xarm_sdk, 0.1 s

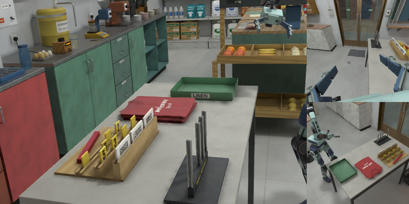R 359 61 1175, 28 86 -44, 95 -19 24, 138. Base. Camera 1149 1743 1498, -11 -94 -33, -99 14 -7
arm.set_servo_cartesian([359.4, 61.1, 1175.3, 150.9, -60.0, 104.7])
arm.set_gripper_position(850)
base.move(0.0, 0.0, 0.0)

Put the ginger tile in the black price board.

arm.set_servo_cartesian([358.9, 61.4, 1175.5, 150.9, -60.0, 104.7])
base.move(12.8, 21.6, -0.8)
